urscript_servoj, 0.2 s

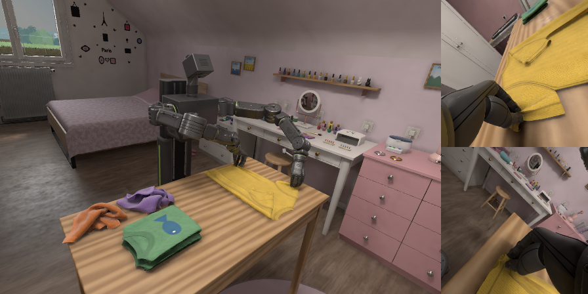R joints 98 8 -113 115 69 -32 29, 322 137 815, 0 0 -100, 0 100 0, 0, tips 13 31 105, 19 42 105, 2 41 105, -11 38 103, -23 40 92. L joints 94 39 -115 67 130 -43 -49, 632 201 818, 0 1 -100, -52 85 0, 0, tips 11 -31 105, 15 -43 105, 4 -41 106, -10 -39 102, -23 -40 92. Torso joints 617. Base. Camera 1100 -756 1387, -67 64 -37, 67 74 8
servoj([1.7058, 0.1410, -1.9727, 2.0094, 1.2053, -0.5637, 0.5031]) # right
rq_move(255) # right
set_thumb([0.013, 0.031, 0.105]) # right
set_index([0.019, 0.042, 0.105]) # right
set_middle([0.002, 0.041, 0.105]) # right
set_ring([-0.011, 0.038, 0.103]) # right
set_little([-0.023, 0.040, 0.092]) # right
servoj([1.6476, 0.6789, -2.0001, 1.1747, 2.2733, -0.7437, -0.8543]) # left
rq_move(255) # left
set_thumb([0.011, -0.031, 0.105]) # left
set_index([0.015, -0.043, 0.105]) # left
set_middle([0.004, -0.041, 0.106]) # left
set_ring([-0.010, -0.039, 0.102]) # left
set_little([-0.023, -0.040, 0.092]) # left
set_torso([0.617])
set_base([0.000, 0.000, 0.0000])

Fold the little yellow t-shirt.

servoj([1.7168, 0.1619, -1.9683, 2.0275, 1.2218, -0.5587, 0.4926]) # right
set_thumb([0.015, 0.051, 0.097]) # right
set_index([0.017, 0.031, 0.100]) # right
set_middle([0.004, 0.035, 0.102]) # right
set_little([-0.023, 0.041, 0.092]) # right
servoj([1.6871, 0.6692, -2.0000, 1.1987, 2.2603, -0.7620, -0.8103]) # left
set_thumb([0.014, -0.053, 0.097]) # left
set_index([0.016, -0.031, 0.100]) # left
set_middle([0.004, -0.035, 0.102]) # left
set_ring([-0.010, -0.038, 0.102]) # left
set_base([0.000, 0.000, -0.0001])
